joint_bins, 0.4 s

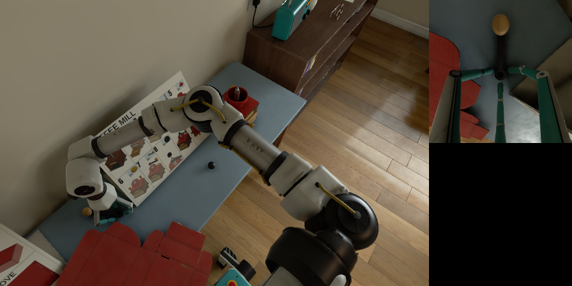R joints 96 5 -111 71 -80 72 -43, 538 115 16, -1 0 -100, 30 -95 0, 40, tips 0 -26 200, 23 14 200, -23 13 200. Torso joints 323. Base. Camera 129 77 919, 36 -38 -85, -70 -72 3

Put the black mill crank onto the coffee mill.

128 128 128 128 128 128 128 49 128 131 128 125 126 128 131 126 128 128 128 128 128
